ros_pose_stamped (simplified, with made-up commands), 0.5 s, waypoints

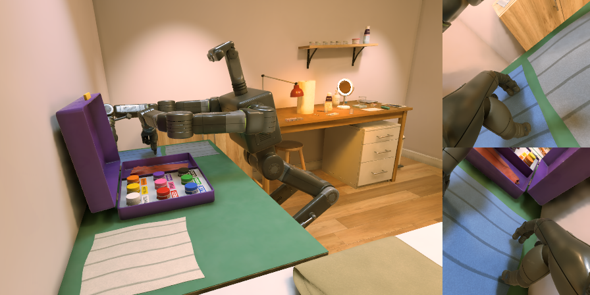R 687 -184 30, 0 2 -100, 0 100 2, 62, tips 15 8 124, 24 85 125, 6 85 125, -10 40 66, -22 39 60. L 497 -179 29, 0 -2 -100, 0 100 -2, 62, tips 15 -8 124, 24 -85 126, 6 -85 125, -10 -40 66, -21 -39 60. Base. Camera 545 1149 440, -28 -91 -31, -95 31 -4
right_pose: {position: {x: 0.6873, y: -0.1840, z: 0.0300}, orientation: {x: -0.001, y: -1.000, z: -0.009, w: 0.000}}
right_gripper: {position: 0.0619}
right_thumb: {thumb_x: 0.0148, thumb_y: 0.0082, thumb_z: 0.1242}
right_index: {index_x: 0.0242, index_y: 0.0850, index_z: 0.1254}
right_middle: {middle_x: 0.0062, middle_y: 0.0853, middle_z: 0.1252}
right_ring: {ring_x: -0.0099, ring_y: 0.0403, ring_z: 0.0660}
right_little: {little_x: -0.0215, little_y: 0.0394, little_z: 0.0596}
left_pose: {position: {x: 0.4971, y: -0.1795, z: 0.0295}, orientation: {x: -0.001, y: 1.000, z: -0.008, w: 0.000}}
left_gripper: {position: 0.0619}
left_thumb: {thumb_x: 0.0152, thumb_y: -0.0083, thumb_z: 0.1243}
left_index: {index_x: 0.0236, index_y: -0.0848, index_z: 0.1257}
left_middle: {middle_x: 0.0064, middle_y: -0.0855, middle_z: 0.1252}
left_ring: {ring_x: -0.0098, ring_y: -0.0401, ring_z: 0.0658}
left_little: {little_x: -0.0214, little_y: -0.0392, little_z: 0.0596}
base: {forward: 0.0000, left: 0.0000, turn_left: 0.000}

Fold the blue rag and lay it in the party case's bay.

right_pose: {position: {x: 0.6873, y: -0.1840, z: 0.0140}, orientation: {x: -0.002, y: -1.000, z: -0.009, w: 0.000}}
right_gripper: {position: 0.0620}
right_thumb: {thumb_x: 0.0154, thumb_y: 0.0080, thumb_z: 0.1242}
right_index: {index_x: 0.0242, index_y: 0.0852, index_z: 0.1254}
right_middle: {middle_x: 0.0061, middle_y: 0.0855, middle_z: 0.1252}
right_ring: {ring_x: -0.0099, ring_y: 0.0404, ring_z: 0.0661}
right_little: {little_x: -0.0214, little_y: 0.0395, little_z: 0.0597}
left_pose: {position: {x: 0.4971, y: -0.1795, z: 0.0155}, orientation: {x: 0.005, y: 1.000, z: -0.007, w: 0.001}}
left_gripper: {position: 0.0618}
left_thumb: {thumb_x: 0.0151, thumb_y: -0.0084, thumb_z: 0.1243}
left_index: {index_x: 0.0236, index_y: -0.0850, index_z: 0.1257}
left_middle: {middle_x: 0.0065, middle_y: -0.0849, middle_z: 0.1251}
left_ring: {ring_x: -0.0097, ring_y: -0.0400, ring_z: 0.0658}
left_little: {little_x: -0.0216, little_y: -0.0387, little_z: 0.0598}
base: {forward: -0.0002, left: 0.0003, turn_left: 0.001}
